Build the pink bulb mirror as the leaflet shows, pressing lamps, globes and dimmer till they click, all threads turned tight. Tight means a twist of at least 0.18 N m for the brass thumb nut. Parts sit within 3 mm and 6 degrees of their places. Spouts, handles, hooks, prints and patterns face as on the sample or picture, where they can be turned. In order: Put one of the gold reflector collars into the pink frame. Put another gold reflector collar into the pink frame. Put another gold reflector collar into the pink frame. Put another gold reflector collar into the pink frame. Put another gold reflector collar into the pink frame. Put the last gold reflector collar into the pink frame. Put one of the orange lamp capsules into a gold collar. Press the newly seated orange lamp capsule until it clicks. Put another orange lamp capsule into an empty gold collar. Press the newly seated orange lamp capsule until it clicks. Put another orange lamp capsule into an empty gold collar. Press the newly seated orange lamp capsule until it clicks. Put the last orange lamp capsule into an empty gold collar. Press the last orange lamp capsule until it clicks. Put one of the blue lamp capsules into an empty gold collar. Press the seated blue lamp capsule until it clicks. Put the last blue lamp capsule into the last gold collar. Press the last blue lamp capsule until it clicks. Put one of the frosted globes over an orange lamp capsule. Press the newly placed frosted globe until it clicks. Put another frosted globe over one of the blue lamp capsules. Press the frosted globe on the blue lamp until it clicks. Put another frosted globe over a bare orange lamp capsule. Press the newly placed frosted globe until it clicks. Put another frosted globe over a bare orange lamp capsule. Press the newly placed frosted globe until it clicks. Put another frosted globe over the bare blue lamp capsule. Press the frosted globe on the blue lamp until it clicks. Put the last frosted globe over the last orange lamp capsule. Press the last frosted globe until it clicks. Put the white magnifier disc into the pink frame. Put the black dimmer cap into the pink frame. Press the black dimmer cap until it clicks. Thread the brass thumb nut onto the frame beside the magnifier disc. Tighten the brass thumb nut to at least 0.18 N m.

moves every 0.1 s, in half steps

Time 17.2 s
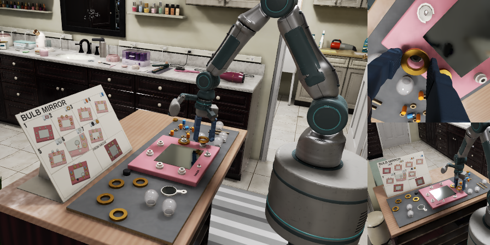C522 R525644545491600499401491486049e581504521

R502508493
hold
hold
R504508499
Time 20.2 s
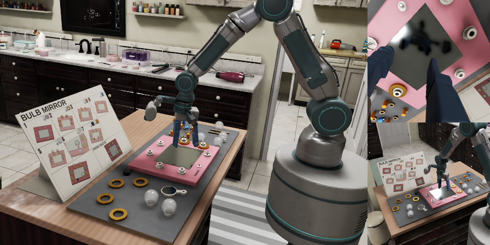C522 R502639518491600500402491482062e573506508

R427502409498496501500
R429504411498496501500
R429504411498496501500
R427506412
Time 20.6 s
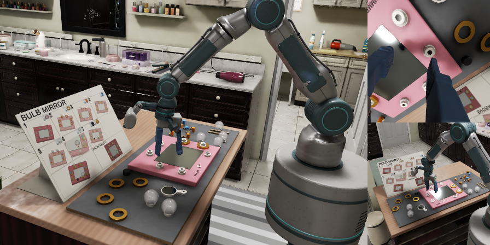C522 R487639499492600499402492480062e564512499

R426508411497496503500
R429510411
R431508414498496501500
R443506430
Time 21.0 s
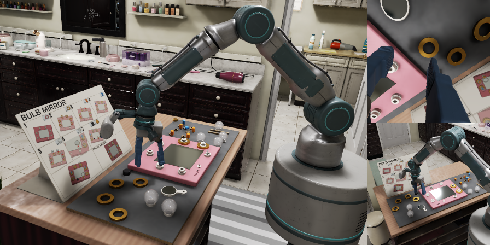C522 R472641481492600499403492477062e555521490

R459504449498498501500
R481502474
hold
R503500500
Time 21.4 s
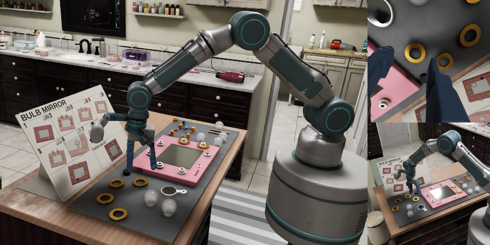C522 R467641476492600498403491477062e552525487

hold
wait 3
R503500503
hold
hold
